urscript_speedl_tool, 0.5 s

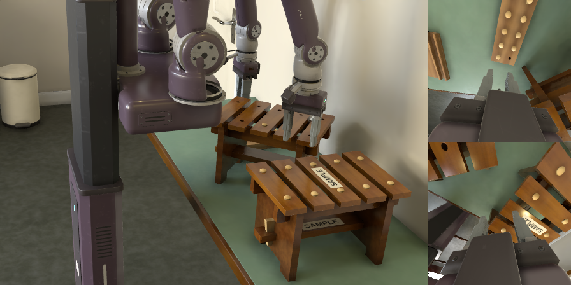R 240 589 1325, 0 100 1, 91 0 -42, 56. L 127 675 1831, -1 100 -1, 34 -1 -94, 30. Base. Camera 842, 2 42 91, 100 -5 0

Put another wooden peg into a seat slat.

speedl(in_tool([0.000, 0.000, 0.000, 0.00, 0.00, 0.00]), a=5) # right
rq_move(102) # right
speedl(in_tool([0.002, -0.005, 0.174, 0.00, 0.03, 0.00]), a=5) # left
rq_move(174) # left
set_base([0.000, 0.000, 0.000])
